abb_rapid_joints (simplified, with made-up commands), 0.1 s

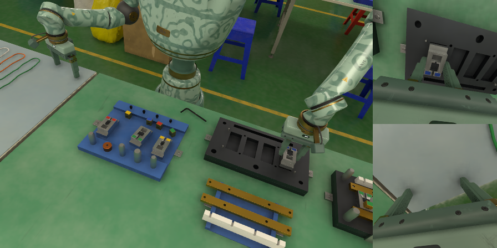R joints 5 -1 14 102 130 131 118, 359 -310 14, 0 0 -100, 0 -100 0, 110. L joints 61 99 -109 104 93 -46 36, 201 556 61, 0 -1 -100, 28 -96 1, 38. Torso joints 431. Base. Camera 794 529 644, -59 -35 -73, -60 80 11
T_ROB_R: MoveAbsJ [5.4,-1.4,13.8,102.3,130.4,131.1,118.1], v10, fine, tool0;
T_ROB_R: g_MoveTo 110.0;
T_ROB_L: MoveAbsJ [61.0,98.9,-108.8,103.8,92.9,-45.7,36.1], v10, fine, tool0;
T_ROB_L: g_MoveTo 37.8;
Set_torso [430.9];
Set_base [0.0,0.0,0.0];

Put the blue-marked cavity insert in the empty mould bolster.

T_ROB_R: MoveAbsJ [5.4,-1.3,13.8,102.3,130.5,131.1,118.1], v10, fine, tool0;
T_ROB_L: MoveAbsJ [60.7,98.4,-109.1,103.2,92.6,-45.0,36.0], v30, fine, tool0;
T_ROB_L: g_MoveTo 27.7;
Set_base [0.1,-0.1,0.0];
